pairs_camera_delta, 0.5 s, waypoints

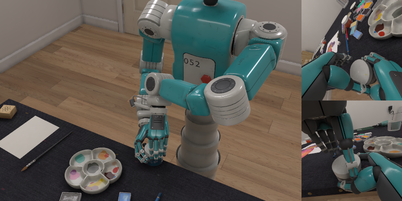R 9 145 861, 56 77 -31, -78 36 -51, 41, tips 8 6 82, 17 56 83, 5 58 82, -7 29 37, -14 27 34. L 8 121 841, 0 79 61, 7 -61 79, 63, tips 10 6 82, 13 -67 83, 2 -66 83, -9 -67 80, -18 -65 70. Camera 661, -1 -79 -61

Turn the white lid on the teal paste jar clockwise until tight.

R: position x=+0 y=+1 z=+0 rotation rx=+0.0 ry=+0.0 rz=+0.1 grip=-15 thumb thumb_x=+2 thumb_y=+37 thumb_z=-13 index index_x=-2 index_y=-18 index_z=-3 middle middle_x=-1 middle_y=-20 middle_z=-4 ring ring_x=+0 ring_y=+0 ring_z=+0 little little_x=+1 little_y=-1 little_z=+0 | L: position x=+0 y=+1 z=+1 rotation rx=-0.1 ry=-10.6 rz=-8.2 grip=-1 thumb thumb_x=+0 thumb_y=-1 thumb_z=+0 index index_x=+0 index_y=+0 index_z=+0 middle middle_x=+0 middle_y=+0 middle_z=+0 ring ring_x=+0 ring_y=+0 ring_z=+0 little little_x=+0 little_y=-1 little_z=+0
